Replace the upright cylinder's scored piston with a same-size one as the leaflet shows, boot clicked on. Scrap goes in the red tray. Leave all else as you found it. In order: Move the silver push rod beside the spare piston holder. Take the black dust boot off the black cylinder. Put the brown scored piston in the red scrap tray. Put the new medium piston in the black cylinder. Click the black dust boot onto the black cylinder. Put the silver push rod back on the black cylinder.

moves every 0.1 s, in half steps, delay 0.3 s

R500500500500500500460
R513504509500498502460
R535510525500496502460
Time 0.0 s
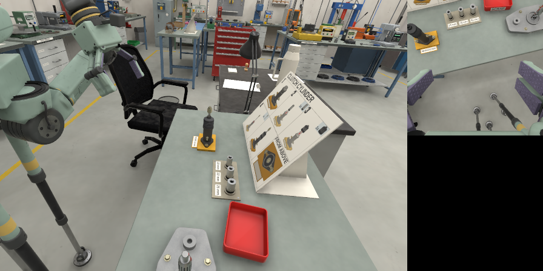C533 R453548378547587485470500405120e405545460

R556516541500494504460
R571520551501492506460
R580522557503492506460
R582524556503492506468
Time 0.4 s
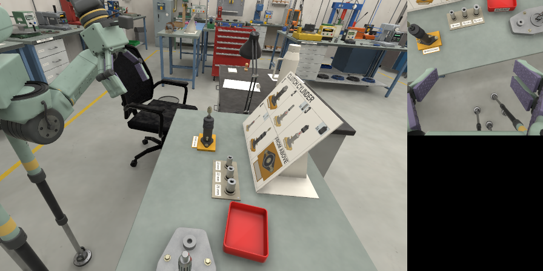C533 R458549381546588486472500404105e405546460

R584524558503490506500e494496501
R584524558502490504500e494492499
R580522559502490504500
R580522559500492504500
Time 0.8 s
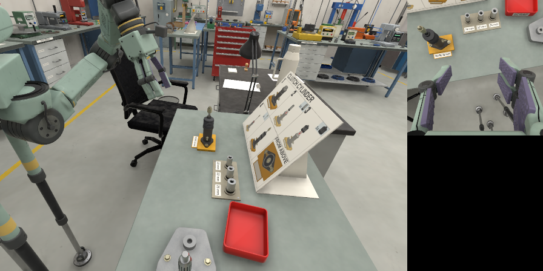C533 R474554393542590489477499403069e407550461

R582522558500492504500
R584522558502490504500
R582522556502490504500
R580522555502492504500
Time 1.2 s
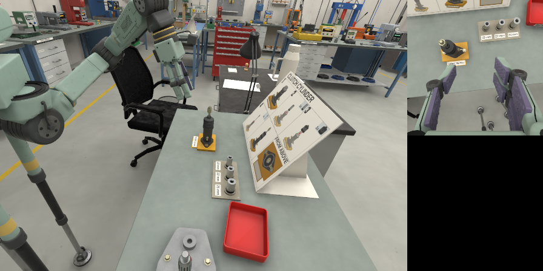C533 R491559405538592493484499401060e409550461

R569522548502492504500
R547518534502494502500
R528512519
hold
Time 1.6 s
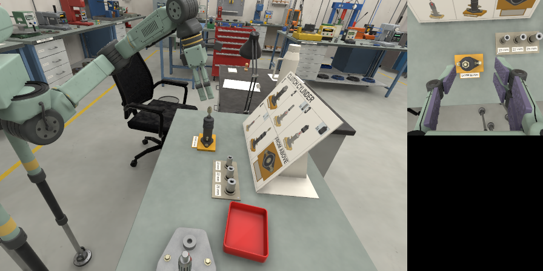C533 R506563416535594495489499401060e416551458

hold
hold
R498504500500498500470
R488528499
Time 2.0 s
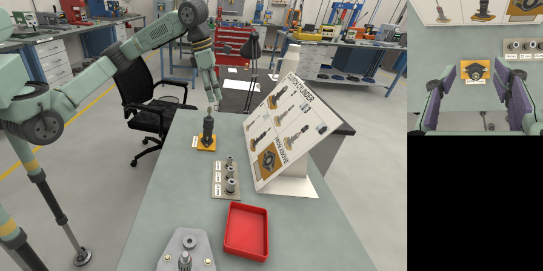C533 R513566420534594497492500400060e420552456

R480554498500496502500
R484568500e484540524
R492570501500498500500
R498552500
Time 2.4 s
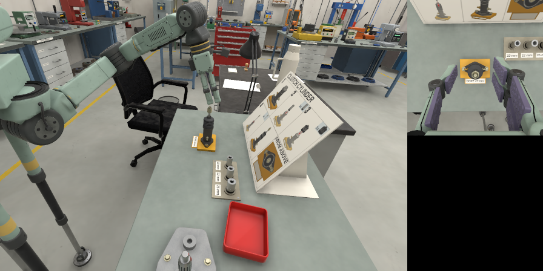C533 R511570420534594497493500400053e419553457

R500532500
R500514498
hold
R500500500
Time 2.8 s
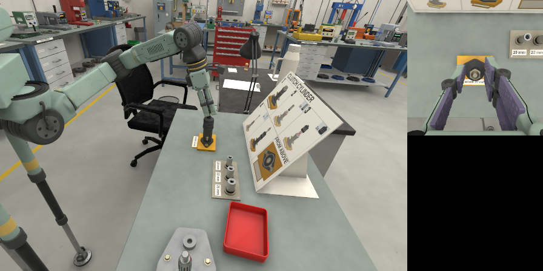C533 R509582420534594498494500400030e416560461

R500498500500500500470
hold
R500500500
hold
hold
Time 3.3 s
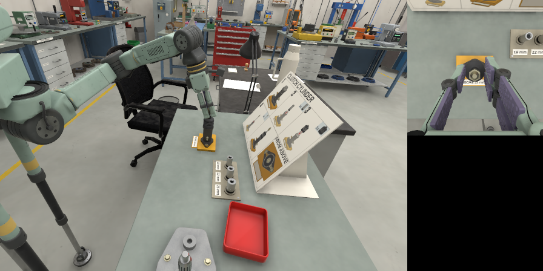C533 R509583420534594498494500400030e416561462

hold
hold
hold
hold
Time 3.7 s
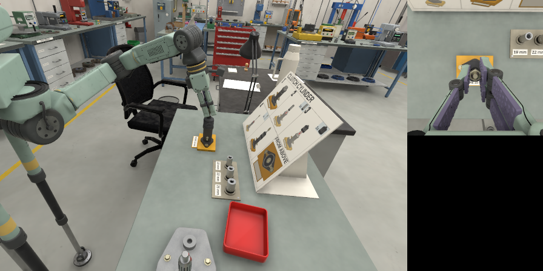C533 R509583420534594498494500400014e416561462

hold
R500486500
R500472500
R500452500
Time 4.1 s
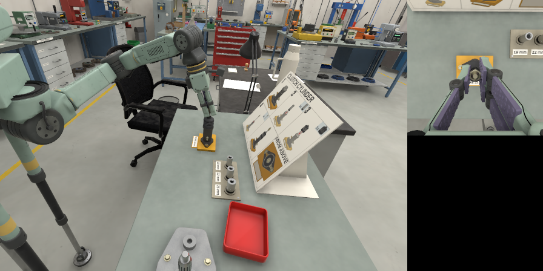C533 R509583420534594498494500400013e416561462

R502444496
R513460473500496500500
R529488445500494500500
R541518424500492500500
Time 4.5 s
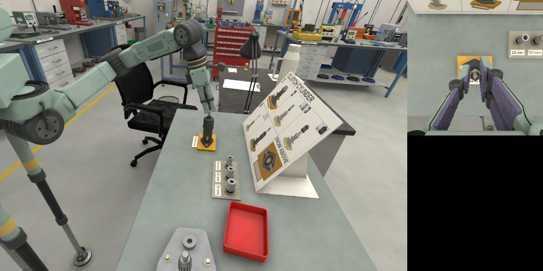C533 R509578420534594498494500400015e416558461

R543534422500492500500
R534536436500492500500
R522528456
R510514479500498498500
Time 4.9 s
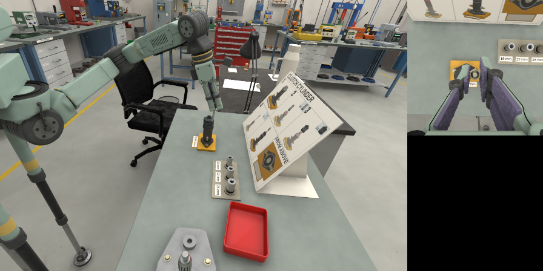C533 R514574411533594499498500400014e424553455

R503506494
R500500500
hold
R502502496
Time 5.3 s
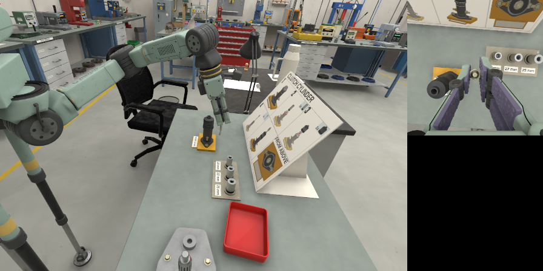C533 R520580401533594501502500400013e430553450

R510510479
R522518458e534510477
R534528436
R537534430
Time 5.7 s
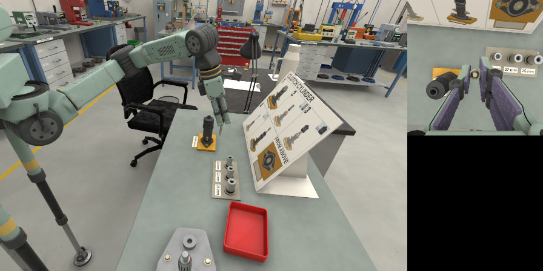C533 R520580401534594501502500400013e430553450

R527538449
R513540471
R505536491
R502528498
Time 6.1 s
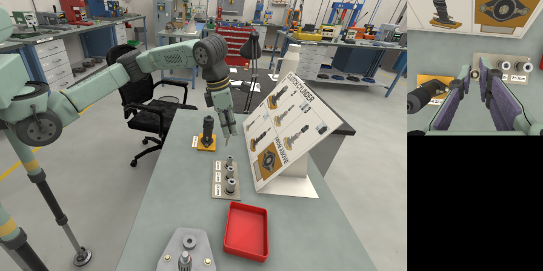C533 R525585391533594501502500400013e439555444

R500528500
R500538500
R502536502
R498522500
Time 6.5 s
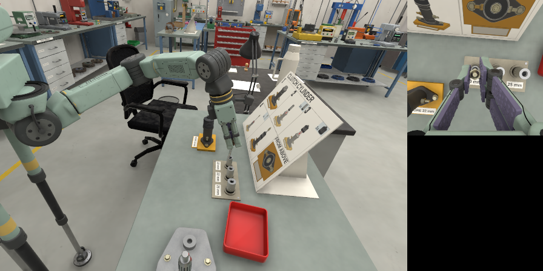C533 R528592385534594501502500400013e441558442

R496510500
hold
hold
R498506500
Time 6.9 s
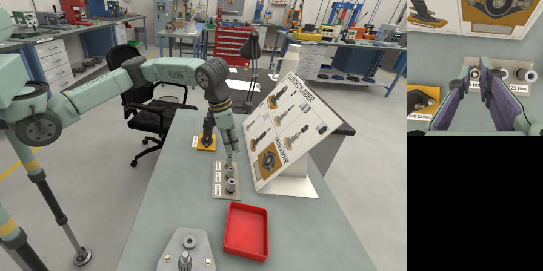C533 R528597385535594501502500400013e441560444

R498502500500500504517
hold
hold
R500498500
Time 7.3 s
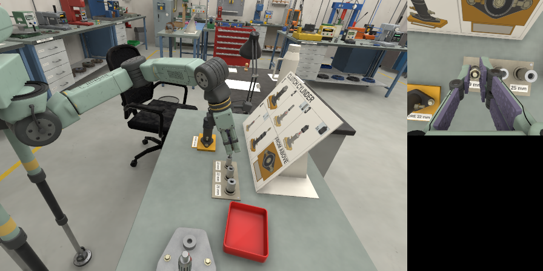C533 R528597385535594501502500400013e441560444

hold
hold
hold
hold
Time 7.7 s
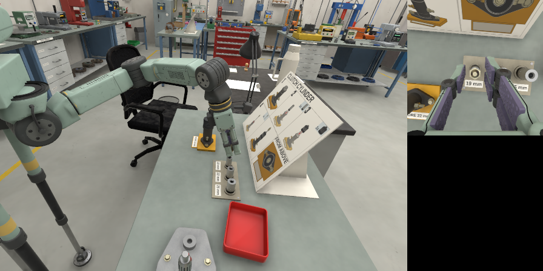C533 R528598385534594501502500400030e441560443

hold
R500488500
R500474500
R498456500
R498446504500498500524
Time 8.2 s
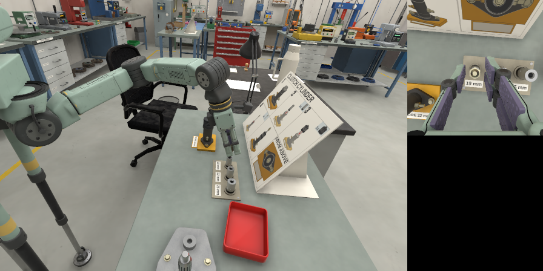C533 R528598385534594501502500400030e441560443

R488444523500494500500
R476450544500490502500
R465462570500486502500
R458472582498484500500
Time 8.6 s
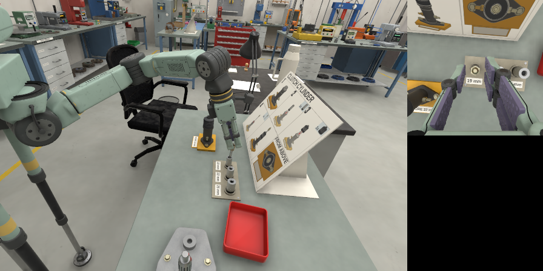C533 R528589386534594501502500400030e441556442

R456480587500482500500
R456480585500482502500e446500539
R456480583500482502500
R458486580500482502500
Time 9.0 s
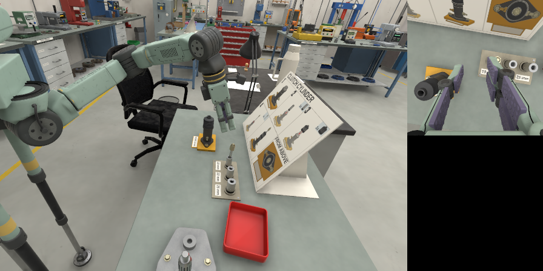C533 R521581399533594504512500401041e432552448

R469504557500488502500
R485522530500492502500
R497522510
hold
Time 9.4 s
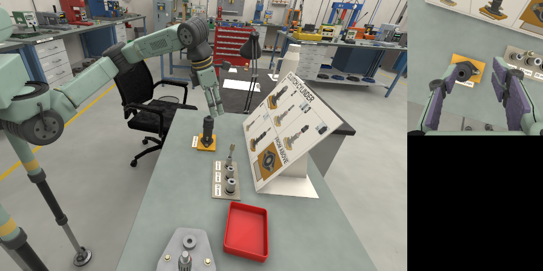C533 R512577416532594508524500403054e420552456

hold
hold
R500520500
R498540500
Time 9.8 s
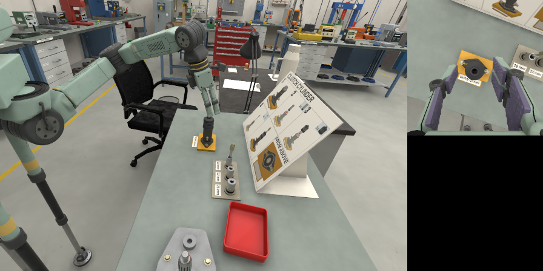C533 R510580420531595509528500404054e418553458

R498556500
R500556500
R500546500
R500530500
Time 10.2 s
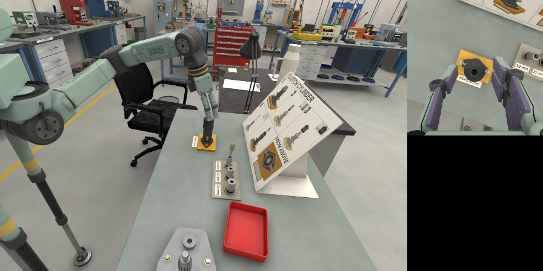C533 R509586420531595509528500404054e417555459

R500514500
R500504500
hold
R500500500500500500460
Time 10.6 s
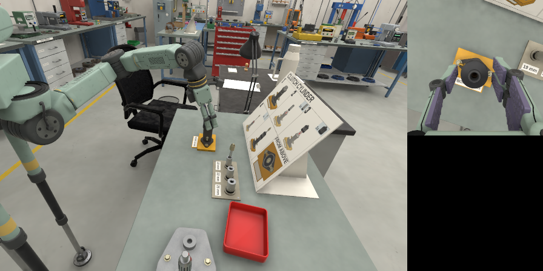C533 R509594420531595509528500404055e416560461

R500500500500500500460
R500500500500500500460
R500500500500500500460
R500500500500500500460
hold
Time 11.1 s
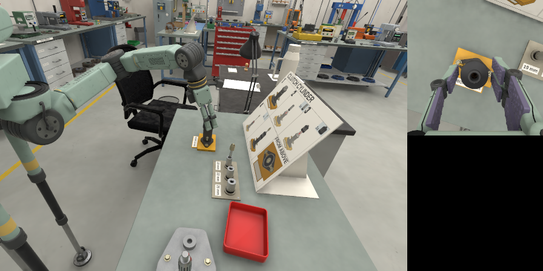C533 R509594420531595509528500404049e416560461

hold
hold
hold
hold
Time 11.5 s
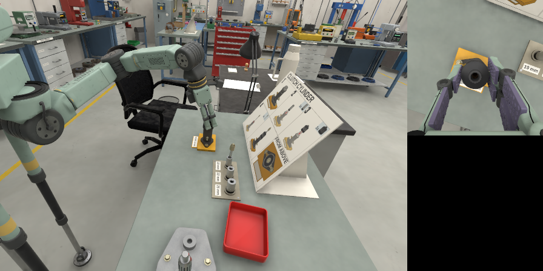C533 R509594420531595509528500404039e416560461

R500494500
R500488500
R500478500
R500476500
R500470500
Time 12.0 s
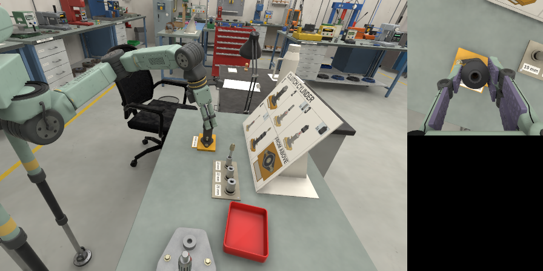C533 R509594420531595509528500404039e416560461

R498466504
R495468531500494500500
R492478561500488500500
R489498590500484500500e466512519
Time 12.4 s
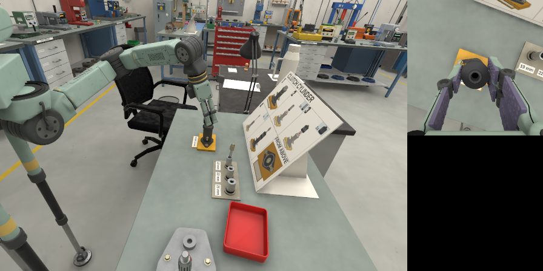C533 R509589420531595509528500404039e417557460

R486520602500482500500
R486550600500482500500
R486572584500484500500
R491594553502488500500
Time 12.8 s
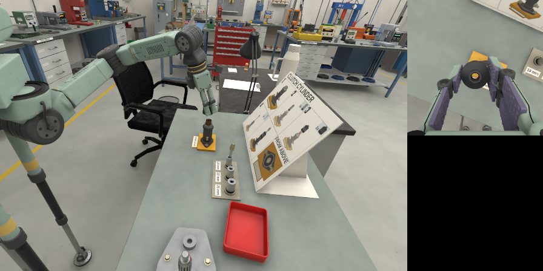C533 R508585431531595511534500406039e412556462

R497602526502492500500
R499590508
R500566502500498500500
R500540498
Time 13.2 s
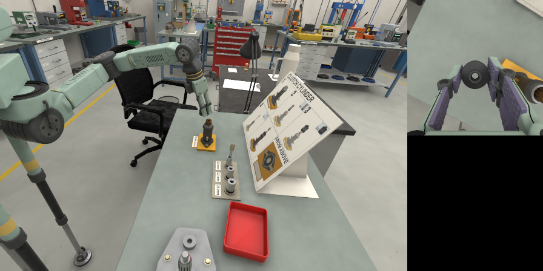C533 R505599448529595514545499411039e404564467

R500520498
R500508500
hold
hold
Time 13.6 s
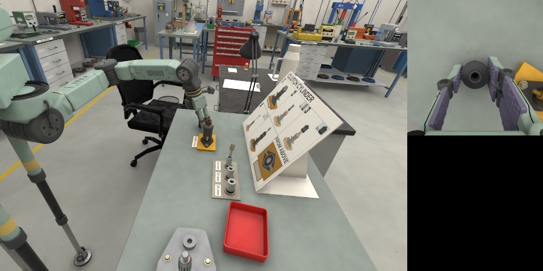C533 R505613449529595515547500412039e403571468

R500502500500500500515
hold
hold
hold
hold
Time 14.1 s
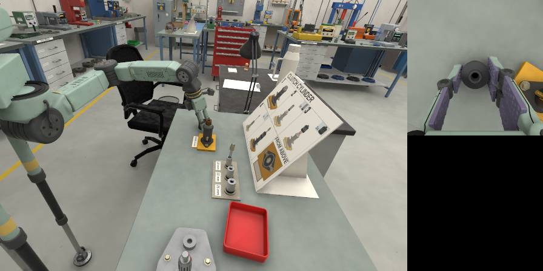C533 R505614449529595515547500412039e403572469

hold
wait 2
R500488500
R500474500
R500458500
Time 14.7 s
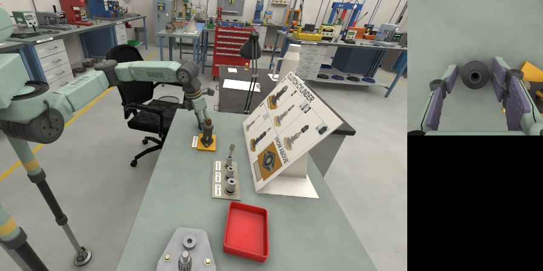C533 R505615449529595515547500412054e403572469

R500446498500500500479
R501436488500502500500
R503428474500504500500
R505430451500510500500e525470486
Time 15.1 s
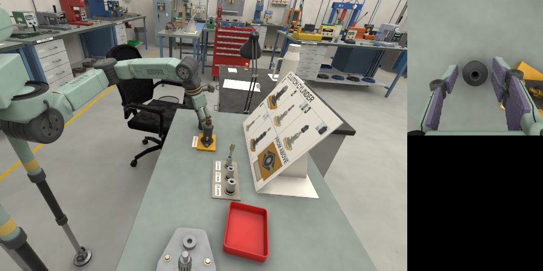C533 R505610449529595515547500412054e403569468

R508442433500512498500
R510446421502514498500
R510448421502516498500
R510448421500516500500
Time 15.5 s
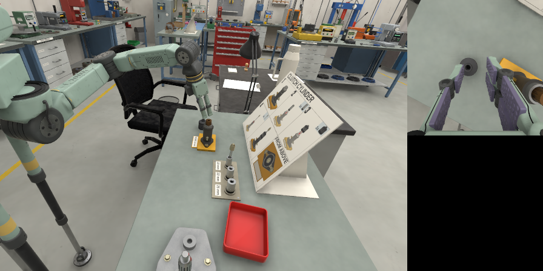C533 R506595444530595514544500410033e406562466

R509456429500514500500
R505482449500510498500
R503510472500508498500
R501516490
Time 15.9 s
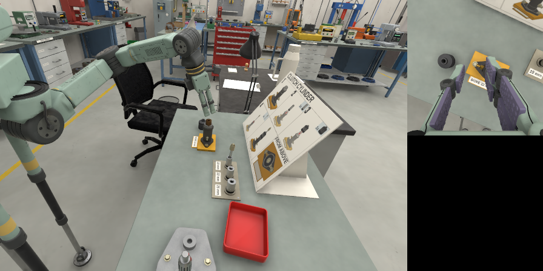C533 R508584427532594511533500406033e413556461

hold
R500500500
hold
R500504500
